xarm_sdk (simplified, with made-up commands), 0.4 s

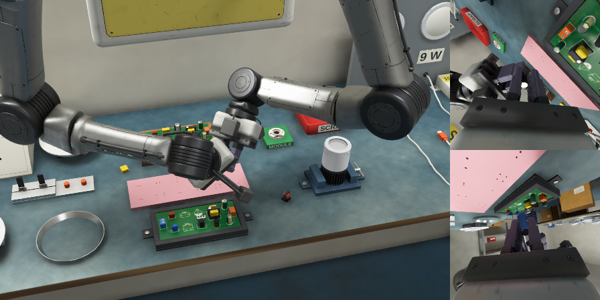R 63 -75 918, -54 45 -71, -64 -77 0, 15. L 33 -62 934, 54 -45 -71, -14 78 -61, 15. Base. Camera -817 129 1703, 75 -17 -64, -23 -97 0
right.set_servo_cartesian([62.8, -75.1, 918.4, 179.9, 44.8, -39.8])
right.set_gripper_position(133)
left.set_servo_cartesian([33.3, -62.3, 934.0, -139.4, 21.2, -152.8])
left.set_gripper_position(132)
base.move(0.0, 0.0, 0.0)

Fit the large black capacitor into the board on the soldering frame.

right.set_servo_cartesian([62.9, -74.3, 918.4, 180.0, 44.8, -39.9])
right.set_gripper_position(269)
left.set_servo_cartesian([32.8, -62.0, 934.7, -139.4, 21.2, -152.9])
left.set_gripper_position(2)
